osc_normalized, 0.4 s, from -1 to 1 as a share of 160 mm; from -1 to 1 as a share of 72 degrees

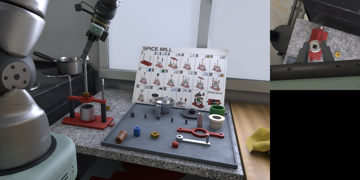R 491 77 270, -16 42 -89, 93 37 0, 29. Camera -289 -352 414, 91 27 -30, 29 -96 1

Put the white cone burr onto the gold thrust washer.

[0.002, 0.000, -0.344, 0.000, 0.000, 0.000, 1.00]
